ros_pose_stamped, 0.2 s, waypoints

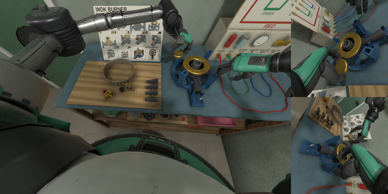R 467 -258 163, 31 -3 -95, 24 97 5, 34, tips 15 22 124, 23 70 125, 7 71 125, -10 40 66, -21 39 60. L 577 -36 161, 15 9 -98, -47 88 0, 47, tips 16 -16 124, 24 -78 125, 6 -78 125, -10 -42 56, -22 -42 51. Base. Head 14 57. Camera 105 17 512, 45 13 -88, 24 -97 -2
right_pose: {position: {x: 0.4669, y: -0.2578, z: 0.1625}, orientation: {x: 0.121, y: 0.980, z: 0.005, w: 0.158}}
right_gripper: {position: 0.0335}
right_thumb: {thumb_x: 0.0153, thumb_y: 0.0221, thumb_z: 0.1239}
right_index: {index_x: 0.0233, index_y: 0.0704, index_z: 0.1252}
right_middle: {middle_x: 0.0068, middle_y: 0.0709, middle_z: 0.1252}
right_ring: {ring_x: -0.0098, ring_y: 0.0399, ring_z: 0.0658}
right_little: {little_x: -0.0211, little_y: 0.0389, little_z: 0.0597}
left_pose: {position: {x: 0.5773, y: -0.0356, z: 0.1608}, orientation: {x: -0.242, y: 0.966, z: 0.024, w: 0.084}}
left_gripper: {position: 0.0469}
left_thumb: {thumb_x: 0.0155, thumb_y: -0.0158, thumb_z: 0.1244}
left_index: {index_x: 0.0235, index_y: -0.0777, index_z: 0.1251}
left_middle: {middle_x: 0.0059, middle_y: -0.0777, middle_z: 0.1252}
left_ring: {ring_x: -0.0101, ring_y: -0.0424, ring_z: 0.0560}
left_little: {little_x: -0.0219, little_y: -0.0418, little_z: 0.0506}
base: {forward: 0.0000, left: 0.0000, turn_left: 0.000}
head: {pan: 0.248, tilt: 0.999}

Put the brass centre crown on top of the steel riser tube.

right_pose: {position: {x: 0.4667, y: -0.2577, z: 0.1626}, orientation: {x: 0.121, y: 0.980, z: 0.005, w: 0.158}}
right_thumb: {thumb_x: 0.0147, thumb_y: 0.0219, thumb_z: 0.1240}
right_middle: {middle_x: 0.0068, middle_y: 0.0708, middle_z: 0.1252}
right_ring: {ring_x: -0.0098, ring_y: 0.0401, ring_z: 0.0653}
right_little: {little_x: -0.0209, little_y: 0.0388, little_z: 0.0597}
left_pose: {position: {x: 0.5837, y: -0.0931, z: 0.1618}, orientation: {x: -0.228, y: 0.969, z: 0.020, w: 0.089}}
left_gripper: {position: 0.0324}
left_thumb: {thumb_x: 0.0164, thumb_y: -0.0360, thumb_z: 0.1205}
left_index: {index_x: 0.0226, index_y: -0.0673, index_z: 0.1235}
left_middle: {middle_x: 0.0064, middle_y: -0.0662, middle_z: 0.1225}
left_ring: {ring_x: -0.0106, ring_y: -0.0418, ring_z: 0.0567}
left_little: {little_x: -0.0215, little_y: -0.0418, little_z: 0.0505}
